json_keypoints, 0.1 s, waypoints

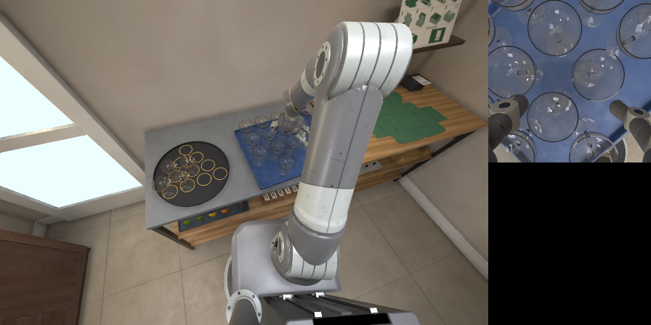R 612 -102 178, 23 -12 -97, -48 -88 -1, 100, tips 0 -63 176, 30 123 159, 0 61 178, -30 125 157. Camera 10 152 859, 55 -3 -84, -5 -100 0
{"arm": {"points": [584.6, -87.6, 293.5, 640.8, -49.0, 177.9, 583.4, -154.7, 177.3], "thumb": [0.0, -63.0, 175.8], "index": [30.3, 123.1, 158.5], "middle": [0.0, 60.5, 178.3], "ring": [-30.3, 124.6, 156.8]}}

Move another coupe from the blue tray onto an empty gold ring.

{"arm": {"points": [593.7, -134.0, 276.3, 652.4, -100.2, 160.5, 587.5, -201.3, 160.4], "thumb": [0.0, -63.1, 175.8], "index": [30.3, 124.5, 157.1], "middle": [0.0, 60.9, 178.2], "ring": [-30.3, 124.7, 156.7]}}
